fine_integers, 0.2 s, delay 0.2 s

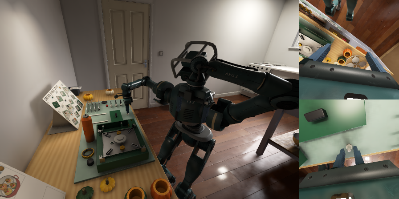R 239 -439 53, 0 0 -100, -38 -92 0, 27. L 308 171 327, 0 0 -100, 0 100 0, 110. Base. Camera 777 419 618, -62 -67 -42, -74 67 2
23894,-43857,5296,30808,-6103,-68,2663,30844,17075,32685,-17,31414,-20,11000,0,0,0

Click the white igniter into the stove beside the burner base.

23922,-43826,3795,30802,-6105,-66,0,30857,17076,32678,-17,31416,-18,11000,-2,-1,0
